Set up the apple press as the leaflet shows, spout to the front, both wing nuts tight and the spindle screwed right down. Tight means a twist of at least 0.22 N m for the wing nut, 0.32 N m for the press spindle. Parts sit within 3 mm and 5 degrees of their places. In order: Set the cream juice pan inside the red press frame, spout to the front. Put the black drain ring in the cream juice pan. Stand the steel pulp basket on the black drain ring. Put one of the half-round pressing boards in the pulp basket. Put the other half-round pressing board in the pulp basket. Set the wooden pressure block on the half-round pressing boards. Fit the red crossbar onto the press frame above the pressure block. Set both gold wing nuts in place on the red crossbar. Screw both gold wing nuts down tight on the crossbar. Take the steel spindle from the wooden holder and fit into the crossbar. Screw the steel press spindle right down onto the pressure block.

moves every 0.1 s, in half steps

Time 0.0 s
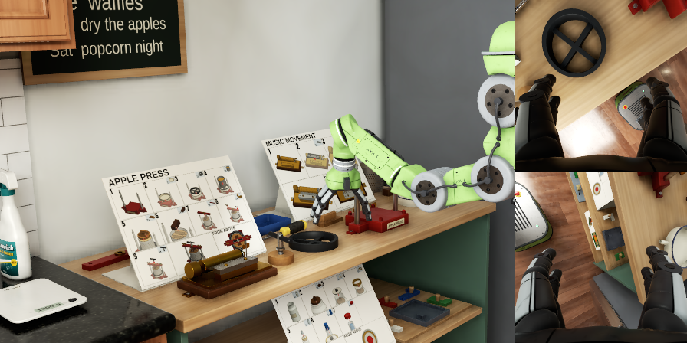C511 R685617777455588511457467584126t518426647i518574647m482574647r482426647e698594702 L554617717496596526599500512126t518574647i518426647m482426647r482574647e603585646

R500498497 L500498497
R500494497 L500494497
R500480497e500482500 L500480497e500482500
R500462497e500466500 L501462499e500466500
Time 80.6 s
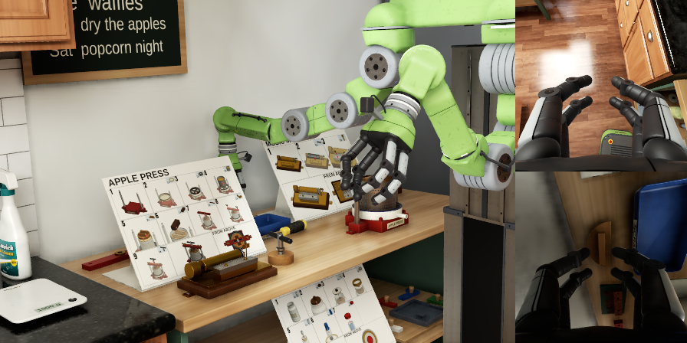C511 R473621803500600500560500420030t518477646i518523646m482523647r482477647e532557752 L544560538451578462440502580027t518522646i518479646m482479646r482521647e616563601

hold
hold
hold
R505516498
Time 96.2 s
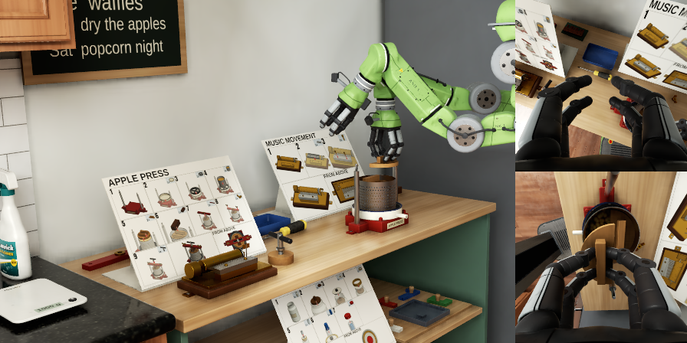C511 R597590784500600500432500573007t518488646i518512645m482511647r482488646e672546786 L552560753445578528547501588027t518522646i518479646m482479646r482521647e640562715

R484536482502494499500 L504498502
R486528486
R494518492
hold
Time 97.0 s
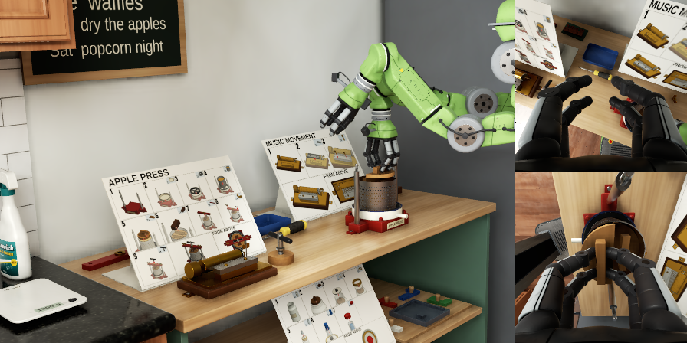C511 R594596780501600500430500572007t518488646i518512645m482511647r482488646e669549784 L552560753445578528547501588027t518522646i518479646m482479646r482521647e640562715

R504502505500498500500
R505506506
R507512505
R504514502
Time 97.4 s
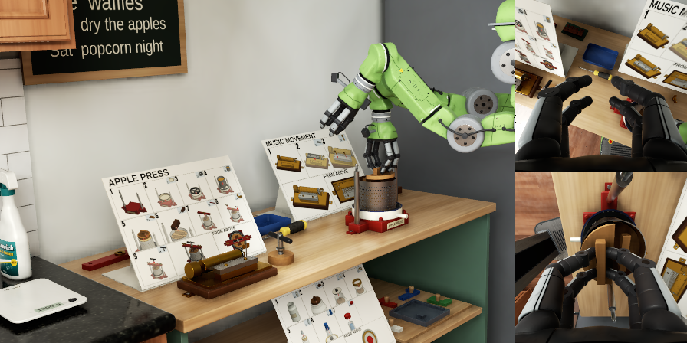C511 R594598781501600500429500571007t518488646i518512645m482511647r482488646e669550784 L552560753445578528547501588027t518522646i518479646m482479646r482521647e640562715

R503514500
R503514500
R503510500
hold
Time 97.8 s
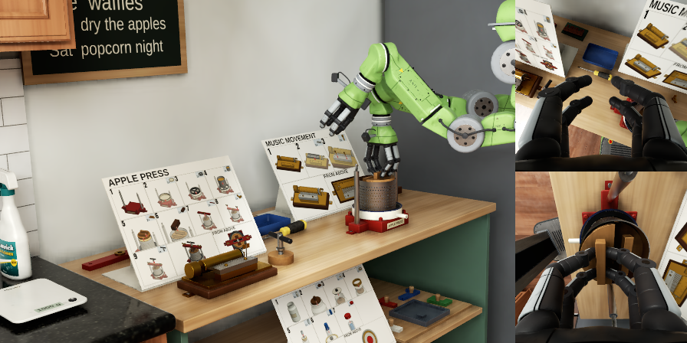C511 R594601781501600501429500571007t518488646i518512645m482511647r482488646e669552784 L552560753445578528547501588027t518522646i518479646m482479646r482521647e640562715

hold
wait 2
R506502500
R506508500
R504516502
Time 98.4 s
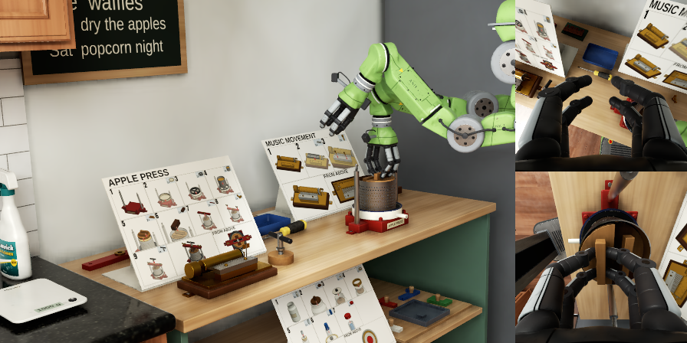C511 R594602781501600500429500571007t518488646i518512645m482511647r482488646e670552784 L552560753445578528547501588027t518522646i518479646m482479646r482521647e640562715

R504520502
R504516502
R503510500
R503506500
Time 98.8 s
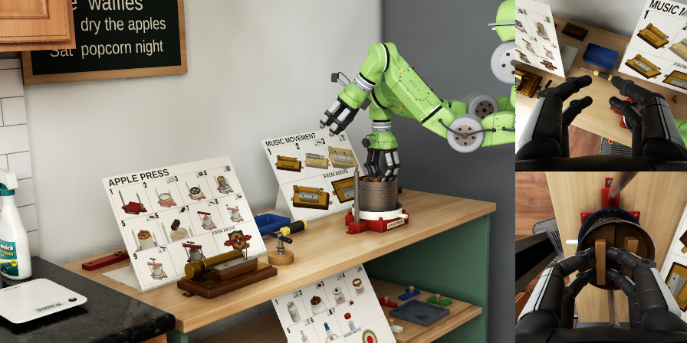C511 R594605781501600500429500571007t518488646i518512645m482511647r482488646e670554784 L552560753445578528547501588027t518522646i518479646m482479646r482521647e640562715

hold
R504500499
hold
hold
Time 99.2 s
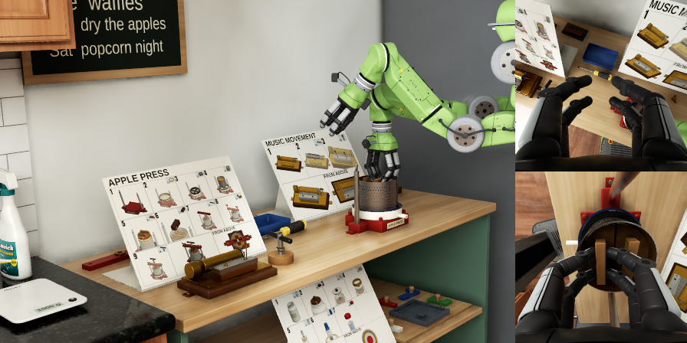C511 R594606781501600500429500571007t518488646i518512645m482511647r482488646e670554784 L552560753445578528547501588027t518522646i518479646m482479646r482521647e640562715

hold
R504498502t500514494i500479490m500478490r500521491
Rt500501500i500499500m500499500r500501500
Rt500499500i500501500m500501500r500499500
Rt500499500i500501500m500501500r500499500
Rt500498499i500501499m500501499r500499499
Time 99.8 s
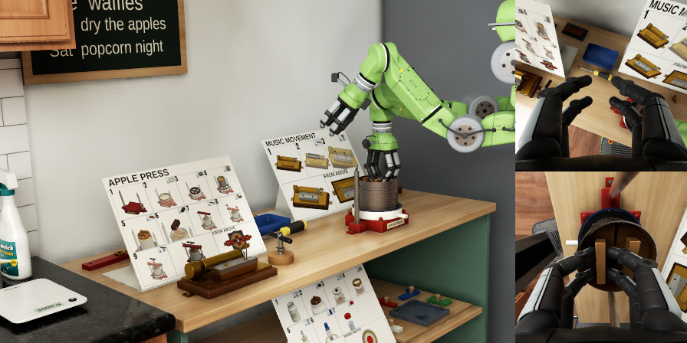C511 R594606781501600501429500571012t518486646i518514646m482514647r482486647e670554784 L552560753445578528547501588027t518522646i518479646m482479646r482521647e640562715

Rt500498499i500502499m500502499r500498499
Rt500498499
Rt500499500r500498500
R503494500t500501500m500502500
R503486500t500501500
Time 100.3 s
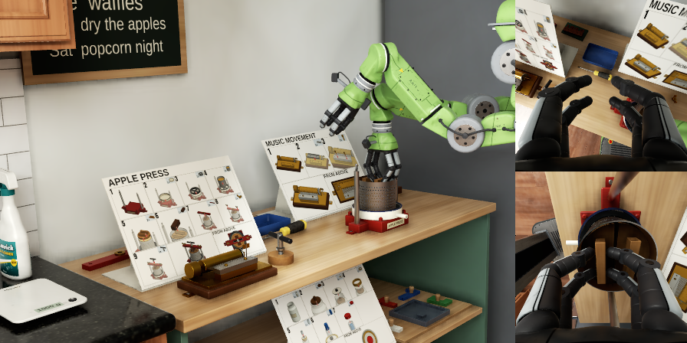C511 R594606781501600501429500571015t518484646i518515645m482515646r482484646e670554784 L552560753445578528547501588027t518522646i518479646m482479646r482521647e640562715

R503472500m500502500r500498500
R503460500t500499501i500501501m500502500
R503454500r500499500
R503456500t500498501i500501501
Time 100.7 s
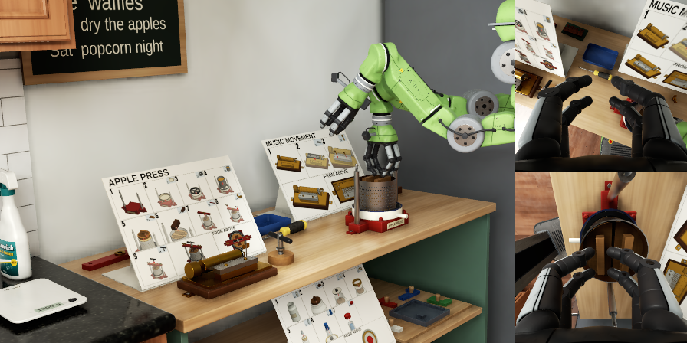C511 R594599781501600501429500571017t518484646i518517646m482518647r482483646e670550784 L552560753445578528547501588027t518522646i518479646m482479646r482521647e640562715

R503468500
hold
hold
hold
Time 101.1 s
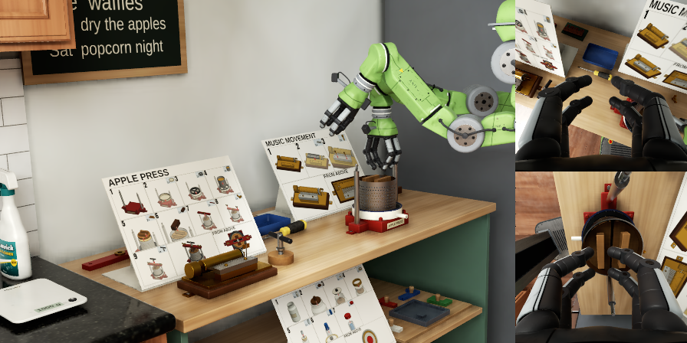C511 R594595781501600501429500571018t518483647i518517646m482518647r482482646e669548784 L552560753445578528547501588027t518522646i518479646m482479646r482521647e640562715

hold
R504476502t500494500i500506500m500505500r500494500e496494501
R504454507t500488500i500512500m500511500r500489500
R500444531t500485500i500515500m500514500r500485500
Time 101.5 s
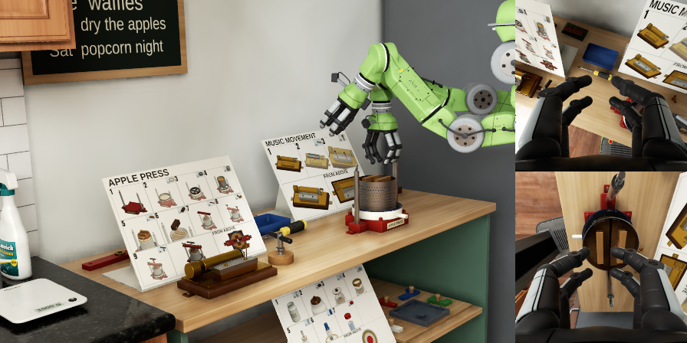C511 R594590782501600500429500571028t518477647i518521646m482522647r482478646e669546785 L552560753445578528547501588027t518522646i518479646m482479646r482521647e640562715

R500454558500500503500m500511500r500489500
R499476588499500508500
R498500606502502514500
R499522613505504527500
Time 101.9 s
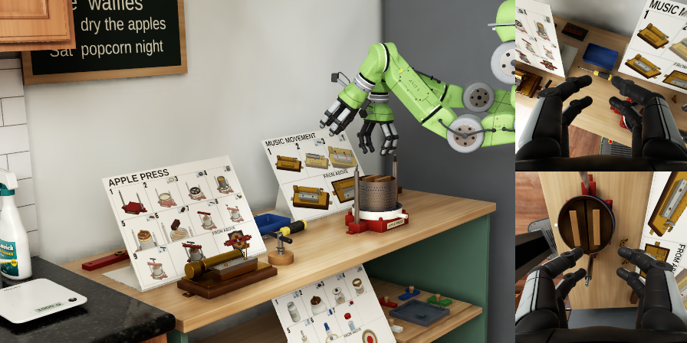C511 R592586800493600501430495571050t518467647i518533646m482532647r482467647e670545791 L552560753445578528547501588027t518522646i518479646m482479646r482521647e640562715

R500532611510504539500
R504540607516502550500
R510540607521504556500
R517542606525504555500
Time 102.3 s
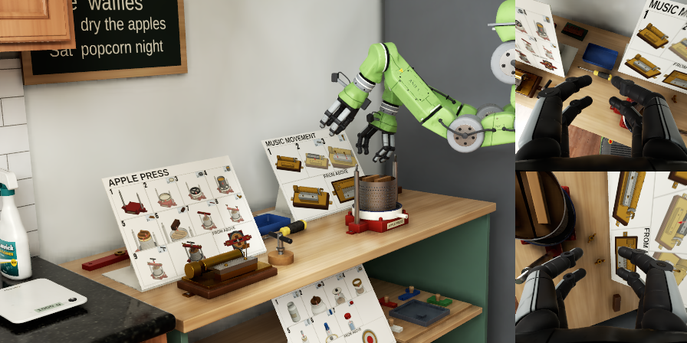C511 R592593820465593509437469571050t518467647i518533646m482533647r482467647e683564797 L552560754445578528547501588027t518522646i518479646m482479646r482521647e640562715

R523542604526506549500
R527544603523506530500
R530544603518508511500
R531542602507506486500e487512532 Le498498501
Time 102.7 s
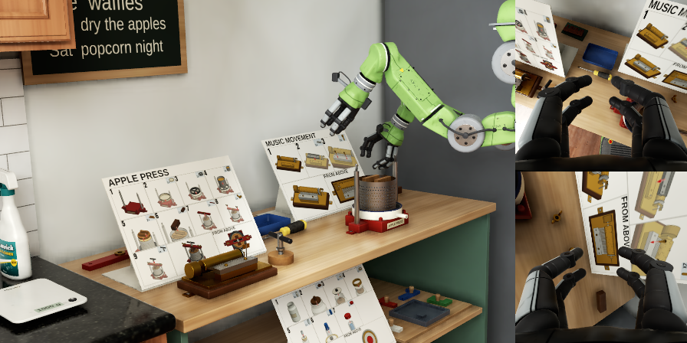C511 R597602845447581525449446567050t518467647i518533646m482533647r482467647e696577798 L552560754445578528547501588027t518522646i518479646m482479646r482521647e640562715

R534542602496506467500
R536540601484506453500
R542540598476506447500
R549538598474504448500
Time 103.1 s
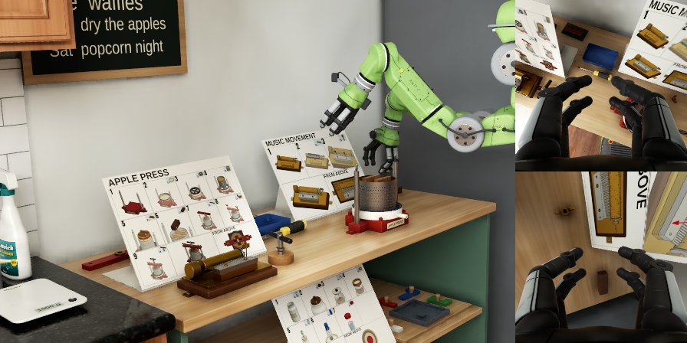C511 R605612865477596515438474574050t518467647i518533646m482533647r482467647e684569811 L552560754445578528547501588027t518522646i518479646m482479646r482521647e640562715

R555536595475504455500
R557534588480504467500
R555532580485502479500
R547530565491502489500
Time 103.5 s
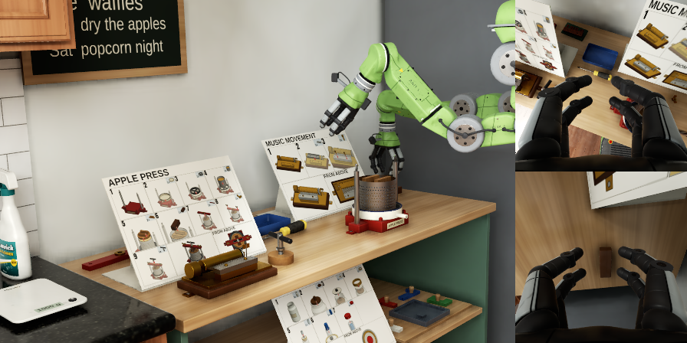C511 R616619883499600501436499577050t518467647i518533646m482533647r482467647e674557828 L552560754445578528547502588027t518522646i518479646m482479646r482521647e641562715

R538524551
R531518539
R525512529
R516506515502500499500
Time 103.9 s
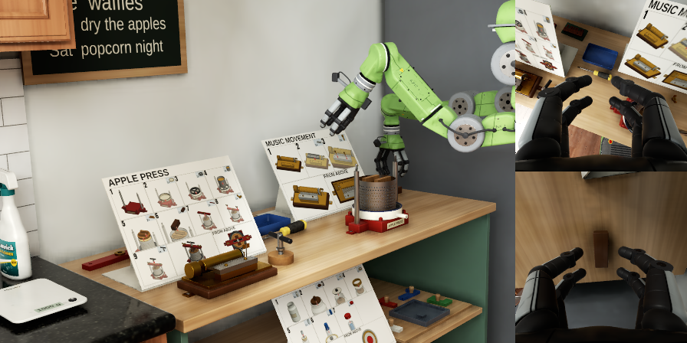C511 R622623891500600500437500577050t518467647i518533646m482533647r482467647e675556835 L553560754444578528547502588027t518522646i518479646m482479646r482521647e641562715

hold
hold
hold
hold
hold
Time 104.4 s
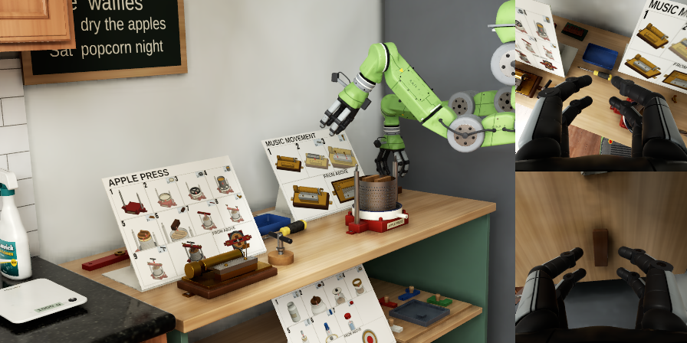C511 R622623891500600500437500577050t518467647i518533646m482533647r482467646e675556835 L552560754445578528547502588027t518522646i518479646m482479646r482521647e641562715

R500498497
hold
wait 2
R503514497
R503530497
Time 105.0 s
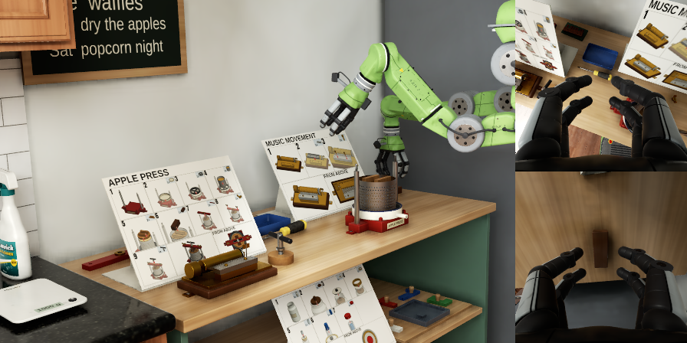C511 R622626891500600500437500577050t518467647i518533646m482533647r482467647e675556835 L552560754445578528547502588027t518522646i518479646m482479646r482521647e641562715

R503540497
R502538499
R503534497
R502528499
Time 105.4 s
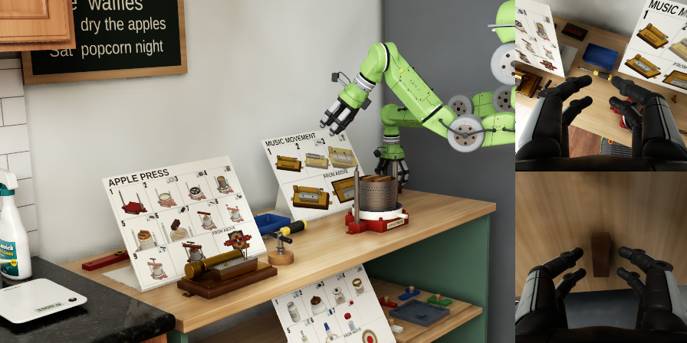C511 R622633891500600500437500577050t518467647i518533646m482533647r482467647e675558836 L552560754445578528547502588027t518522646i518479646m482479646r482521647e641562715

R503526497
R503524497
R503518497
R500512497
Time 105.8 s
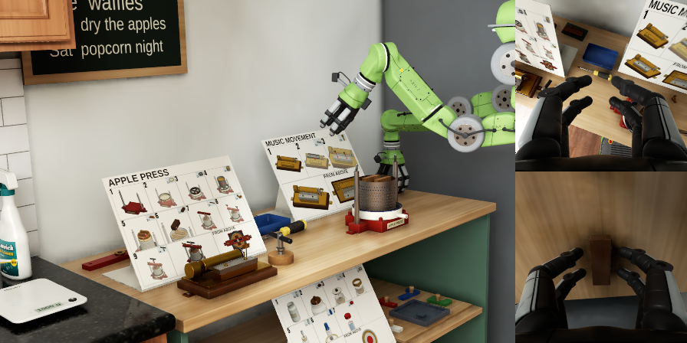C511 R622638891500600500437500577050t518467647i518533646m482533647r482467647e674559836 L552560754445578528547502588027t518522646i518479646m482479646r482521647e641562715

R500508497
hold
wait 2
Rt500506500i500495500m500494500r500505500
Rt500511500i500489500m500489500r500511500
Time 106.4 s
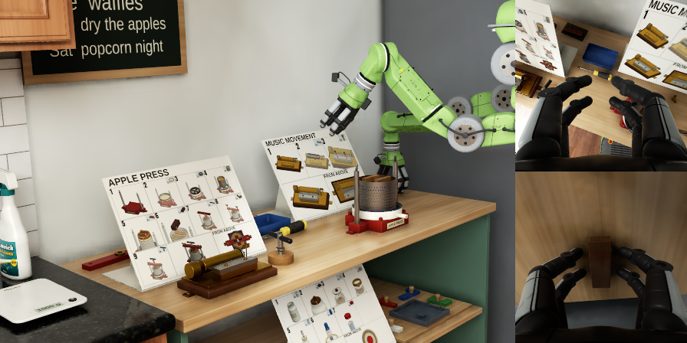C511 R622639891500600500437500577048t518468647i518532646m482532647r482468647e674559836 L552560754445578528547502588027t518522646i518479646m482479646r482521647e641562715

R503498497498500501500t500512500i500488500m500488500r500512500
Rt500511500i500489500m500489500r500511500
Rt500509497i500487496m500487496r500513496
Rt500521491i500471487m500470486r500529487
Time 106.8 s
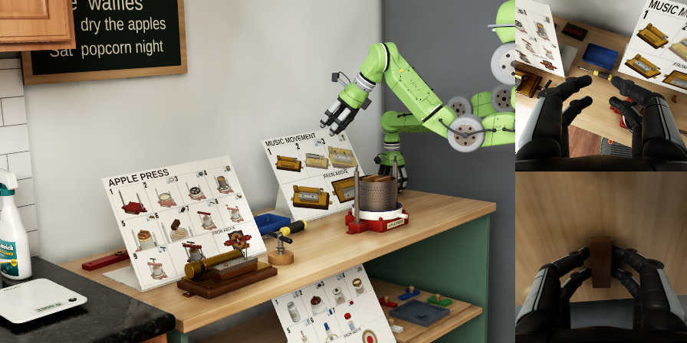C511 R622639891500600500437500577027t518479647i518522647m482522647r482478647e674559836 L552560754445578528547502588027t518522646i518479646m482479646r482521647e641562715

Rt500531483i500457474m500457473r500543474
Rt500530485i500460477m500459476r500540477
R502492499t500529485
R502484499i500460477
R502468496
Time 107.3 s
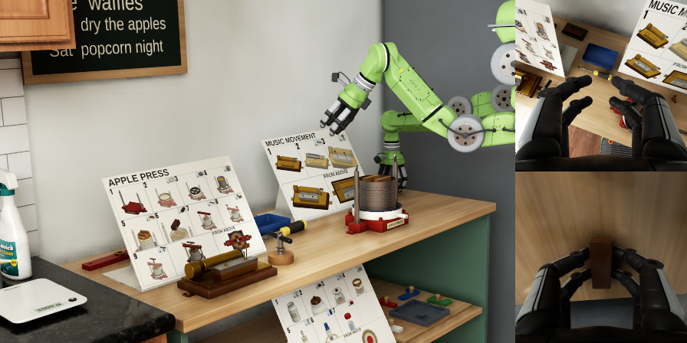C511 R622638891500600500437500577023t518481646i518520646m482520646r482480646e674559836 L552560754445578528547502588027t518522646i518479646m482479646r482521647e641562715

R499448493
R490430482500496500500e500490484
R477420464500488500500t500529485i500459476r500540476e490488479
R462424443500478500500
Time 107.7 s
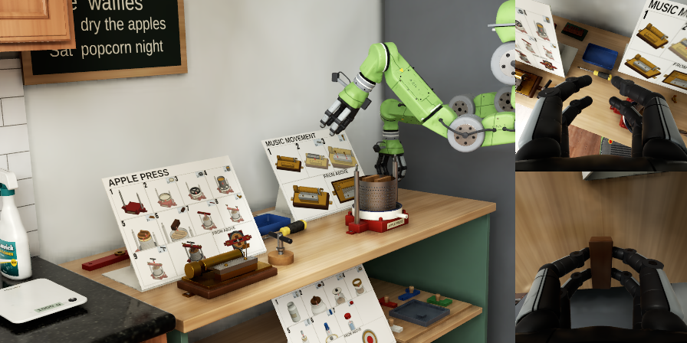C511 R619626888499600500434500575023t518481646i518520646m482520646r482480646e675558833 L552560754445578528547502588027t518522646i518479646m482479646r482521647e641562715

R448432429500470500500
R440446417499462498500
R436452413499456498500
R436460410499452498500
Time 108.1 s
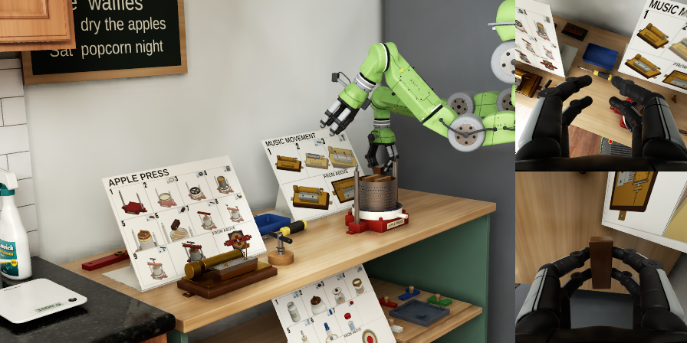C511 R608614872500600500417499556023t518481646i518520646m482520646r482480645e670555825 L552560754445578528547502588027t518522646i518479646m482479646r482521647e641562715

R439464407500450500500
R444466403500448500500
R451466400500446500500
R460466397499444498500e478494456
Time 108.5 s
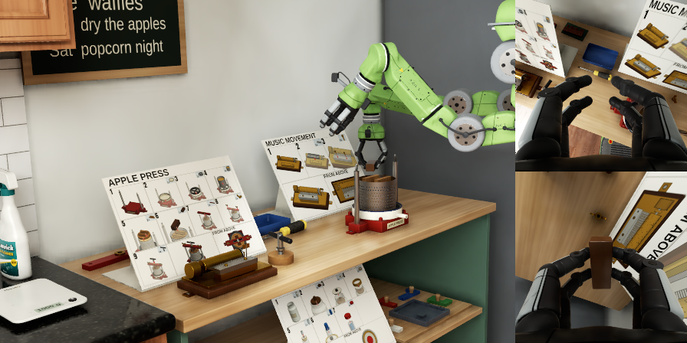C511 R596607853500600501403500523023t518481646i518520646m482520646r482480645e665552817 L552560754445578528547502588027t518522646i518479646m482479646r482521647e641562715

R466466395499442498500e482496455
R473466391497442500500e485498455
R481464391498444501500
R489468391500446500500
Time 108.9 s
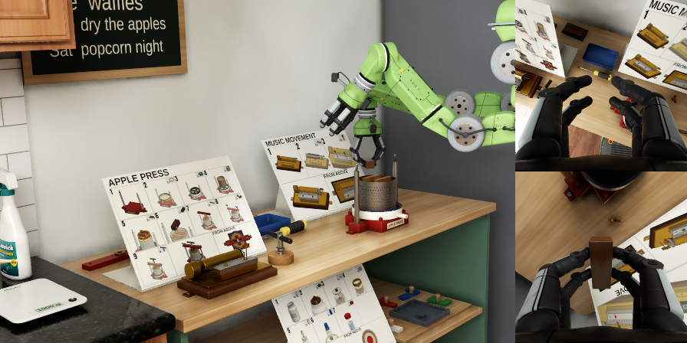C511 R590600831499600501402500482023t518481646i518520646m482520646r482480645e662552806 L552560754445578528547501588027t518522646i518479646m482479646r482521647e641562715

R495468389500448500500
R500468389499450498500
R505470388499454498500m500459475
R506474393499460498500
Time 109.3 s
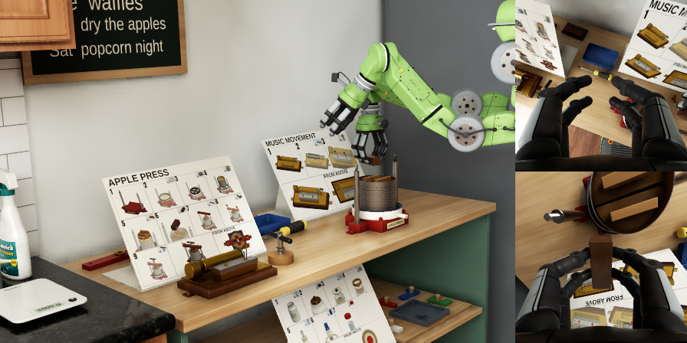C511 R589594808499600501414500449023t518481646i518520646m482520646r482480645e664551796 L552560753445578528547501588027t518522646i518479646m482479646r482521647e641562715

R506480395499466498500
R506486408497472500500
R505496422497480500500
R504508446499488498500
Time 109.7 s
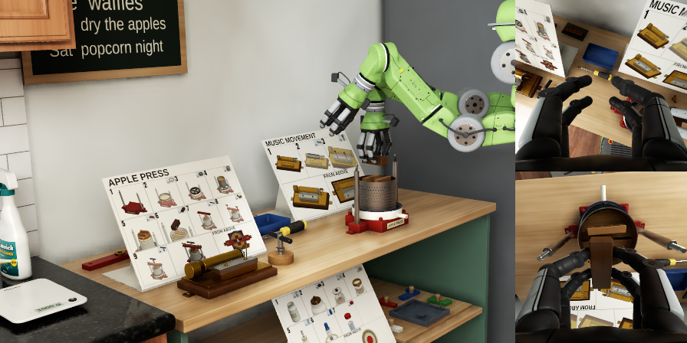C511 R590591789499600500426500432023t518481646i518520646m482520646r482480645e665550788 L552560753445578528547501588027t518522646i518479646m482479646r482521647e641562715

R504522468
R504522486
R503512495498500501500
hold
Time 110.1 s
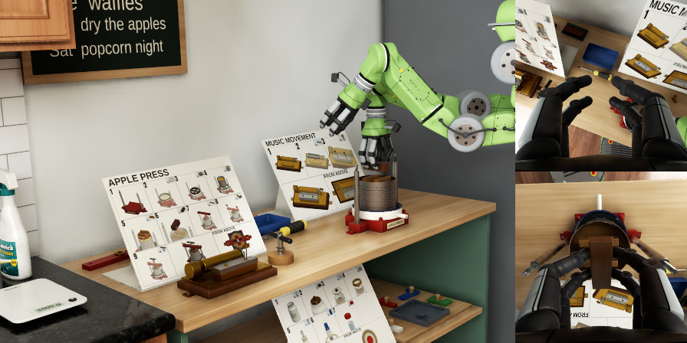C511 R590595784500600500428500431023t518481646i518520646m482520646r482480645e665552786 L552560753445578528547501588027t518522646i518479646m482479646r482521647e641562715

hold
hold
hold
R504498502
R505500503
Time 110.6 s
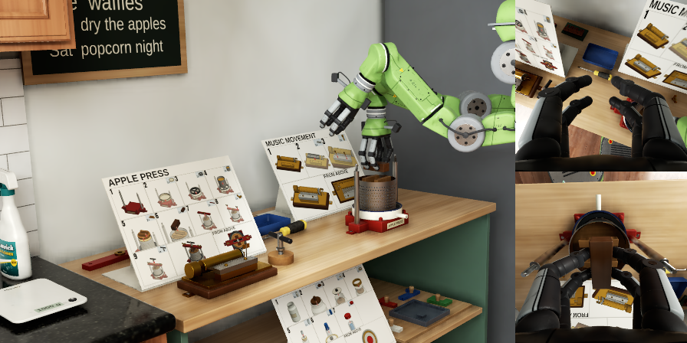C511 R590595784500600500428500431023t518481646i518520646m482520646r482480645e665552786 L552560753445578528547501588027t518522646i518479646m482479646r482521647e641562715

hold
R504498502
hold
hold
R505502503
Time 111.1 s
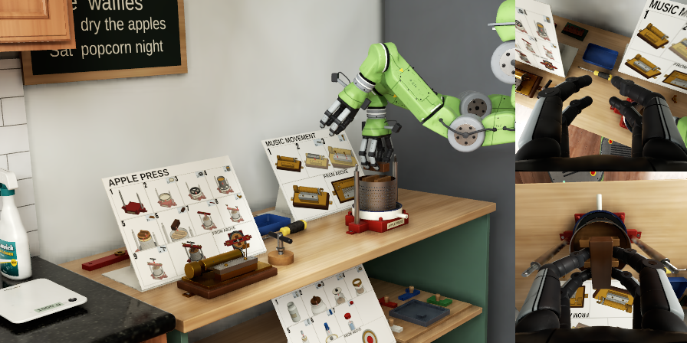C511 R590595785500600500428500431023t518481646i518520646m482520646r482480645e665552786 L552560753445578528547501588027t518522646i518479646m482479646r482521647e641562715

R505506506500498500500
R504512505
R504514502
R504514499
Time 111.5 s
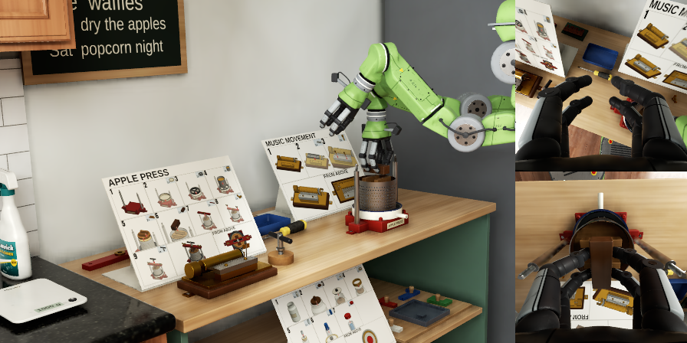C511 R590598785500600500429500430023t518481646i518520646m482520646r482480645e666554786 L552560753445578528547501588027t518522646i518479646m482479646r482521647e641562715

R504512499
R503508500
R504506502
R503504500
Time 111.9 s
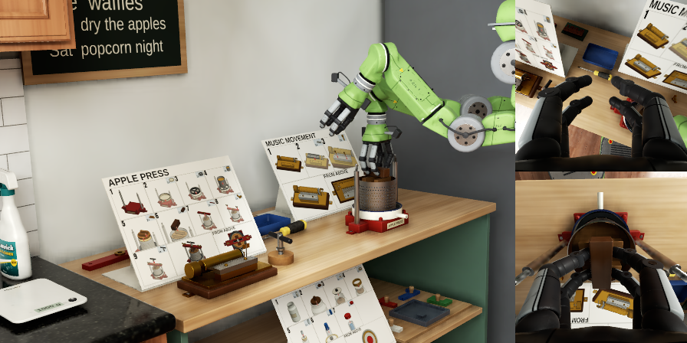C511 R590600785500600500429500430023t518481646i518520646m482520646r482480645e666555786 L552560753445578528547501588027t518522646i518479646m482479646r482521647e641562715

R503504500
R503500500
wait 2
Rt500516494i500477491m500477491r500522491
Rt500501500i500499500m500499500r500501500
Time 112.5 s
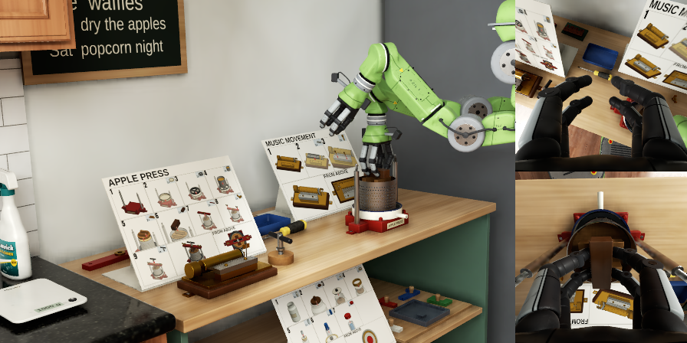C511 R590600785500600500429500430023t518481646i518520646m482520646r482480645e666556786 L552560753445578528547501588027t518522646i518479646m482479646r482521647e641562715

Rt500499500i500501500m500501500r500499500
Rt500499500i500501500m500501500r500499500
Rt500498500i500501500m500501500r500499500
Rt500498500i500502500m500502500r500498500
Rt500492500i500507500m500507500r500493500
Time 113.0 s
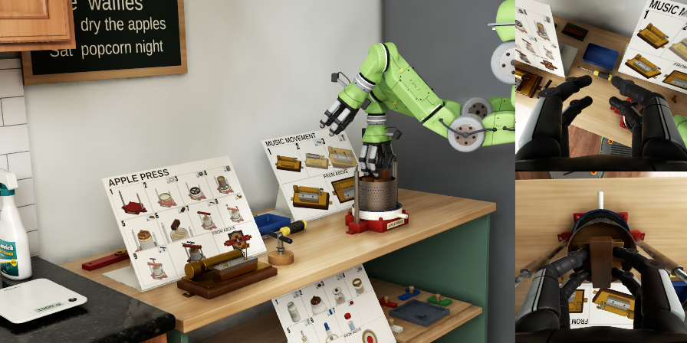C511 R590600785500600500429500430030t518477646i518523646m482523646r482477646e666556786 L552560753445578528547501588027t518522646i518479646m482479646r482521647e641562715

Rm500507500r500493500
hold
hold
R503494500
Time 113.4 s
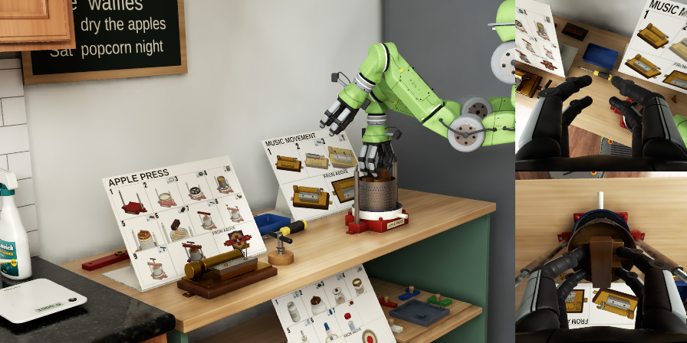C511 R590600785500600500429500430043t518470646i518530646m482530646r482471646e666556786 L552560753445578528547501588027t518522646i518479646m482479646r482521647e641562715

R503484500
R503472500
R504460502
R510448512501506502500
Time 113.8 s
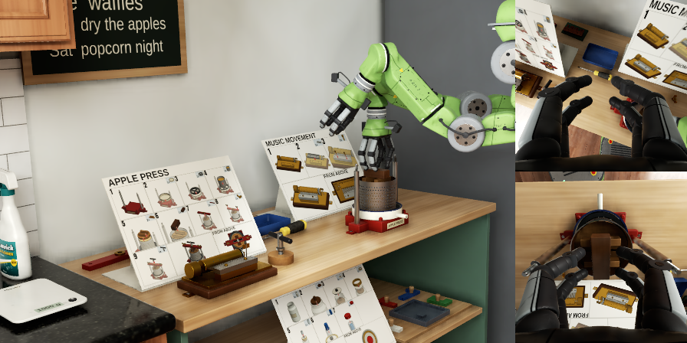C511 R590595785500600500429500430043t518470646i518530646m482530646r482470646e666552786 L552560753445578528547501588027t518522646i518479646m482479646r482521647e641562715

R519436531503518503500
R530438553505534512500
R539446574504552523500e561492522 Le498502501
R545460580504564533500e576524522 Le498500501
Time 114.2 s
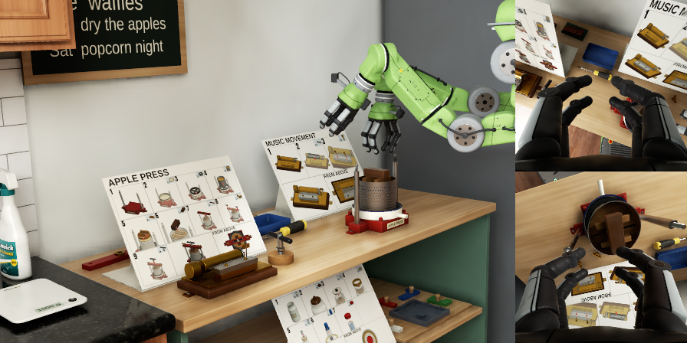C511 R596582797488599504412491453043t518470646i518530646m482530646r482470646e673548789 L552560753445578528547501588027t518522646i518479646m482479646r482521647e641562715

R543468576502568540500
R539478567501568544500
R535480562498566547500
R534484558495564546500
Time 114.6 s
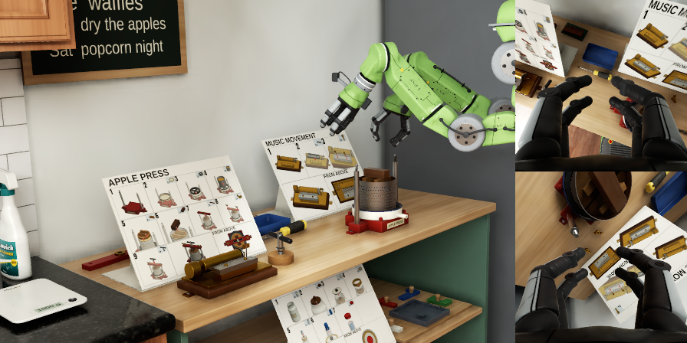C511 R602578811462591515408462497043t518470646i518530646m482530646r482470646e690558791 L552560754445578528547501588027t518522646i518479646m482479646r482521647e641562715

R534484558492564546500
R533484561487566543500
R532484562481566537500
R533482564475568529500
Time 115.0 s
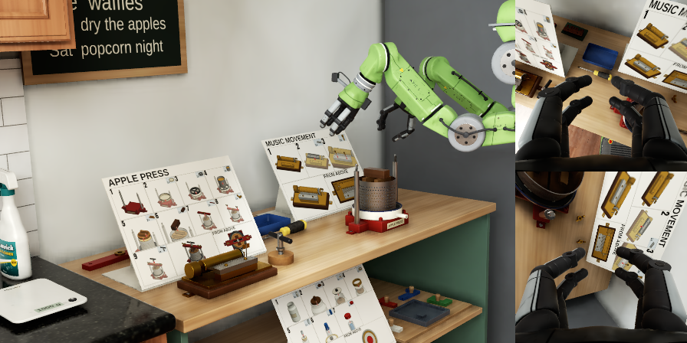C511 R608574824447580527431441542043t518470646i518530646m482530646r482470646e703566791 L552560753445578528547501588027t518522646i518479646m482479646r482521647e641562715

R533480564471570525500
R530480563467570520500
R530480563463570515500
R532478565462568514500
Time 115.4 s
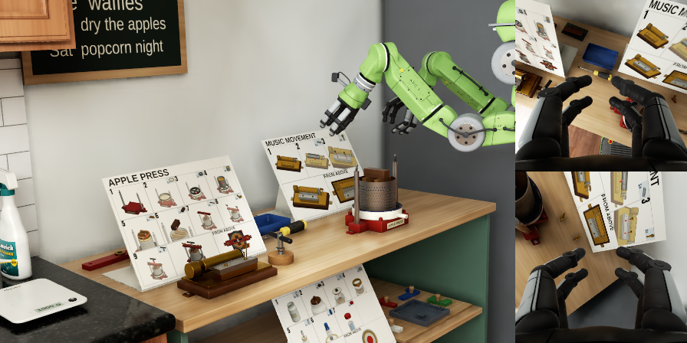C511 R614570838451581532470450581043t518470646i518530646m482530646r482470646e705563793 L552560754445578528547501588027t518522646i518479646m482479646r482521647e641562715

R534478568463568515500
R534478571466568521500
R535478572467568526500
R538476575469566529500
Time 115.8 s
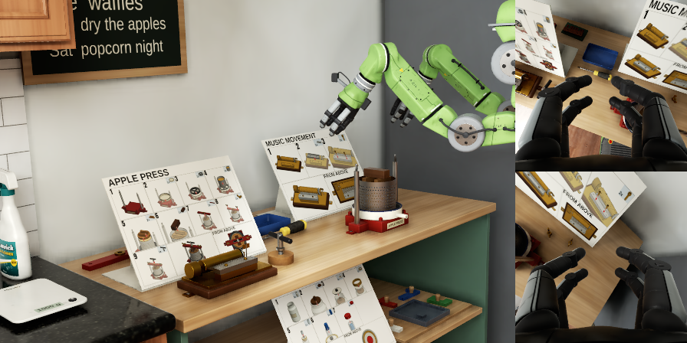C511 R620566851455583534513469594043t518470646i518530646m482530646r482470646e702560798 L552560754445578528547501588027t518522646i518479646m482479646r482521647e641562715

R540474578472562532500
R539476574478554532500
R534480565484542527500
R528484552488530520500
